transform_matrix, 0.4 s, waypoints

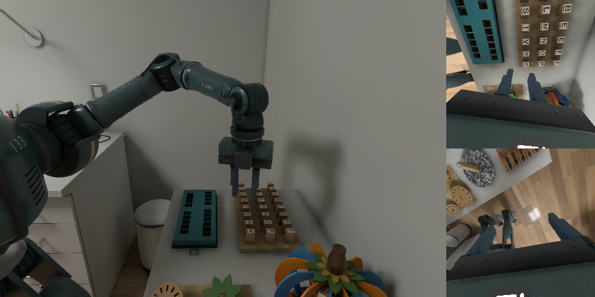R 373 -361 290, 0 0 -100, 0 -100 0, 110. L 503 234 132, 0 0 -100, 100 -2 0, 32. Base. Camera 564 -266 432, -20 91 -36, 97 22 1
right matrix: 1.000 0.000 0.000 0.373 0.000 -1.000 0.000 -0.361 0.000 0.000 -1.000 0.290; gripper: 0.110
left matrix: 0.020 1.000 0.004 0.503 1.000 -0.020 0.004 0.234 0.004 0.003 -1.000 0.132; gripper: 0.032
base: 0.000 0.000 0.000

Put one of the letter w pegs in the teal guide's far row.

left matrix: -0.260 0.966 0.002 0.519 0.966 0.260 0.003 0.265 0.002 0.002 -1.000 0.102
